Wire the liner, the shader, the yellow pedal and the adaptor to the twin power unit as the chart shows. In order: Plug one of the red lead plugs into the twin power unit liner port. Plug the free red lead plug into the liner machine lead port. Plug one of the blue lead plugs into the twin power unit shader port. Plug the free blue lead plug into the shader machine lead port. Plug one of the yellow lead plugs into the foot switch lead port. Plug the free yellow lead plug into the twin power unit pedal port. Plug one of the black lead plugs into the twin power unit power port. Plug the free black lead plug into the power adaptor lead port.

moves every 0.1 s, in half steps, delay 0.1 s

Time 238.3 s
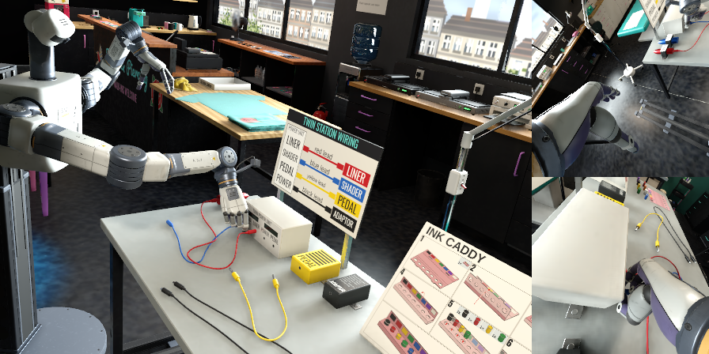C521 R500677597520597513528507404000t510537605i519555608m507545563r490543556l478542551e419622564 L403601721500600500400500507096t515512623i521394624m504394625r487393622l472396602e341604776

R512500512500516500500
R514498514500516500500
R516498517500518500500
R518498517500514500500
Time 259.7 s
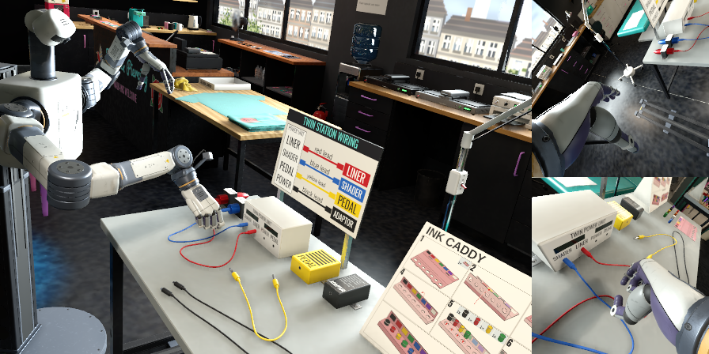C521 R474668571509597524578508438011t517528606i517566608m507544574r490541565l478539559e390619514 L403601721500600500400500507096t515512623i521394624m504394625r487393622l472396602e341604776

R484500384498470498500r500499501
R484500384498470498500
R486500382498472498500
R486502386500472498500
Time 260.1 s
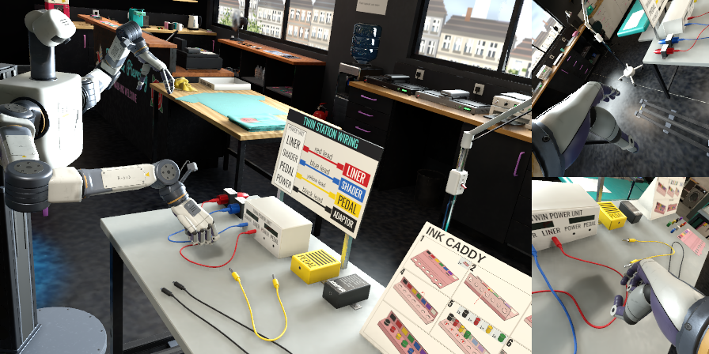C521 R471668548506597524589506456011t517528606i517566608m507544574r490540566l478539560e373616503 L403601721500600500400500507096t515512623i521394624m504394625r487393622l472396602e341604776

R486502386500472498500
R484502384501470496500
R484502384499470496500
R484502384498472498500
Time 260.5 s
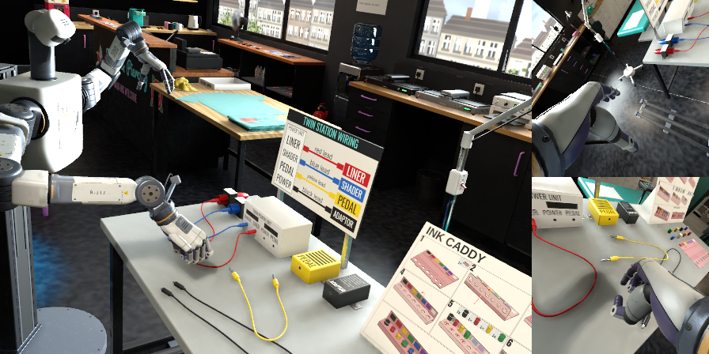C521 R468669525502597525597504475011t517528606i517566608m507544574r490540566l478539560e361615498 L404601721500600500400500507096t515512623i521394624m504394625r487393622l472396602e341604776

R486502386498472498500
R484504386500470498500e492498499
R484502386501470496500
R485500392499472496500
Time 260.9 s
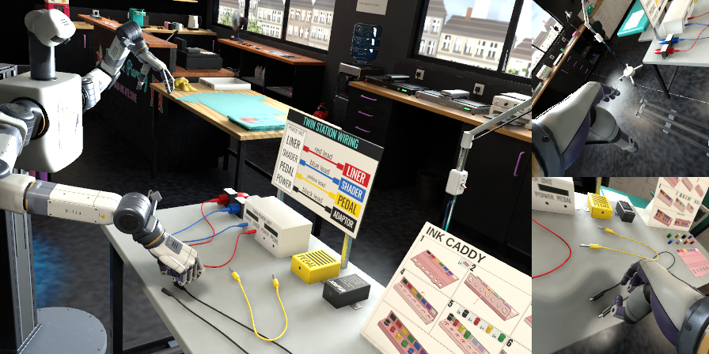C521 R464669501499597526600503494011t517528606i517566608m507544574r490540566l478539560e360615498 L404601721500600500400500507096t515512623i521394624m504394625r487393622l472396602e341604776

R486502400498474498500
R489502417498478498500
R492502434498482498500
R496502463500490500500
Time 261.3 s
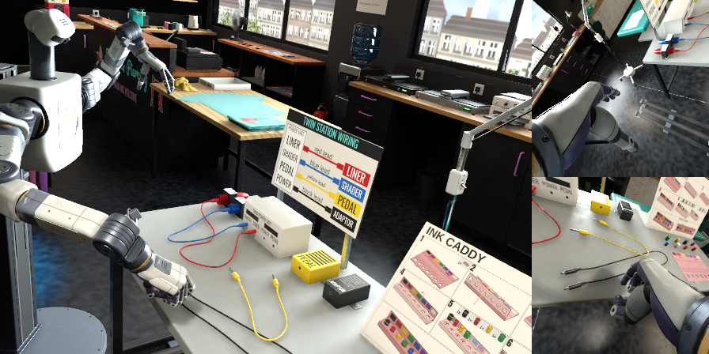C521 R462669484497597525600500510011t517528606i517566608m507544574r490540566l478539560e365617500 L403601721500600500400500507096t515512623i521394624m504394625r487393622l472396602e341604776

R498500488500496500500
hold
hold
hold
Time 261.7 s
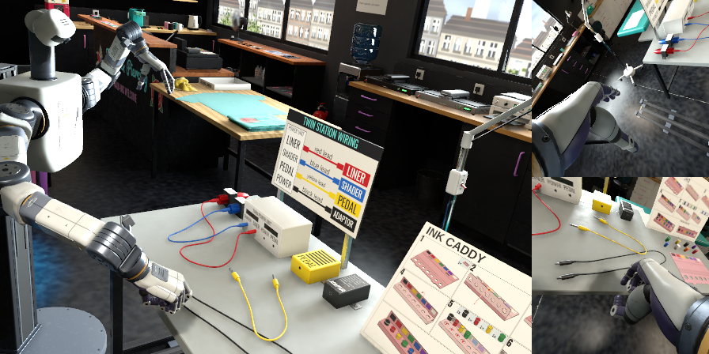C521 R461669479497597525599500515011t517528606i517566608m507544574r490540566l478539560e369618501 L403601721500600500400500507096t515512623i521394624m504394625r487393622l472396602e341604776

B502501500
B509506500
B518514501
B528521501
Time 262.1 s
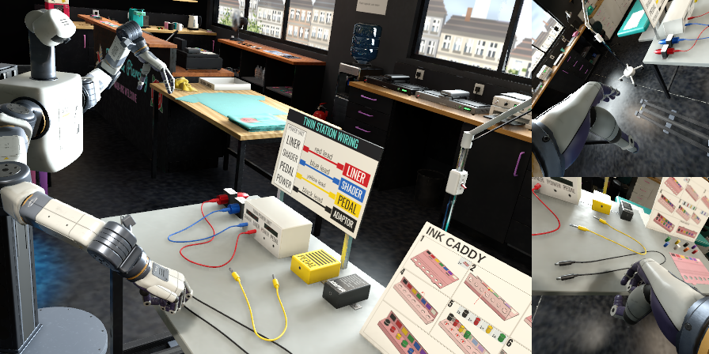C521 R463669480497597525599499514011t517528606i517566608m507544574r490540566l478539560e373618504 L405601722500600500400500507096t515512623i521394624m504394625r487393622l472396602e345604779

B537526501
B543531501
B548536502
B551537502
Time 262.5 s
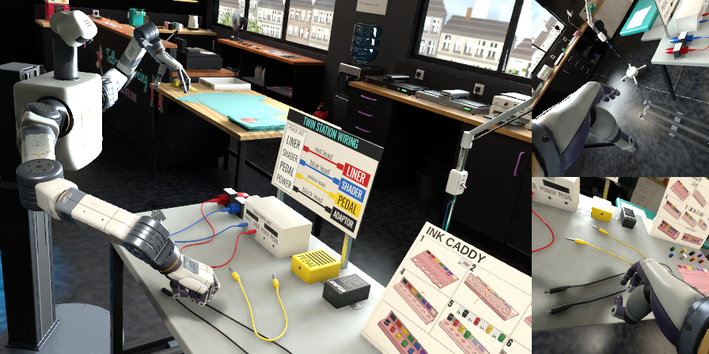C521 R482670492497597525599500515011t517528606i517566608m507544574r490540566l478539560e393618516 L423601734500600500400500506096t515512623i521394624m504394625r487393622l472396602e363604791

B553538502
B552538502
B550536502
B546533501
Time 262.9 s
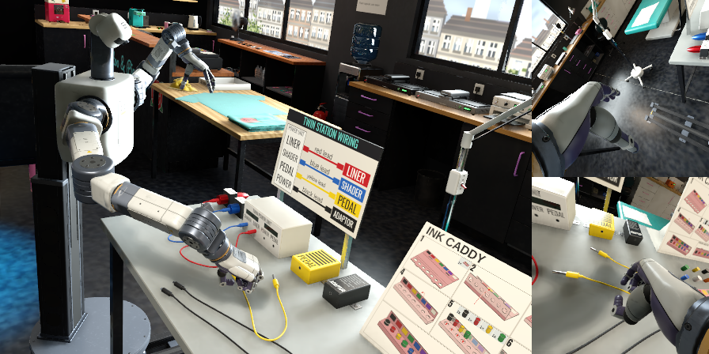C521 R507669509496597525599500515011t517528606i517566608m507544574r490540566l478539560e417618531 L447602750500600500400500506096t515512623i521394624m504394625r487393622l472396602e386604806

B540529501
R496500497500500500500 B533524501
B525518501
B516511501
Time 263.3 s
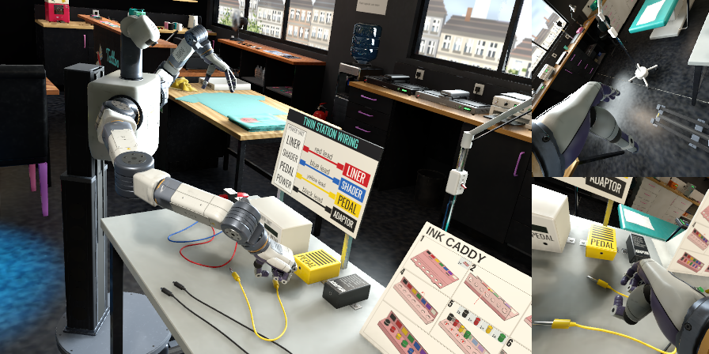C521 R524670520496597525599500516011t517528606i517566608m507544574r490540566l478539560e433618542 L464602762500600500400500505096t515512623i521394624m504394625r487393622l472396602e401604816

hold
hold
hold
hold
